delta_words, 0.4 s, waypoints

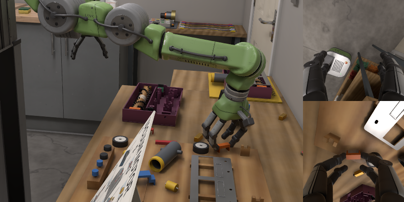R 212 490 1030, -11 97 24, -91 0 -42, 32, tips 18 -24 147, 18 24 147, -18 24 147, -18 -24 147. L -262 467 1821, 0 100 0, 95 0 31, 126, tips 18 74 147, 18 -74 147, -18 -74 147, -18 74 147. Base. Camera 524, 1 35 94, 100 -4 0

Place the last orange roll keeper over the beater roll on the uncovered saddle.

R up 10 tipaway 0 close 19t500531485i500457476m500458477r500543476 L away 1 tipaway 0 B499500500
